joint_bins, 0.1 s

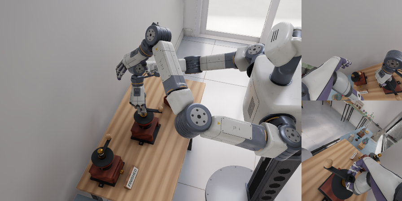R joints 58 23 -40 70 78 -94 -51, 603 -126 219, -10 -6 -99, 6 100 -7, 21, tips 15 26 124, 24 62 125, 6 62 125, -10 42 56, -22 42 51. L joints 111 5 -74 69 70 -98 60, 609 -48 545, 0 0 -100, -100 0 0, 96, tips 15 12 123, 21 -106 124, 4 -106 125, -13 -107 122, -28 -104 102. Torso joints 780. Base. Camera 444 772 1333, 9 -65 -76, -100 -7 -6

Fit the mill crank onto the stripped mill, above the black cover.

127 128 128 128 128 129 127 16 128 128 128 128 128 128 128 128 128 128 128 128 128 128 128 128 128 128 128 128 128 128 255 128 128 128 128 128 128 128 128 128 128 128 128 128 128 128 128 128 128 128
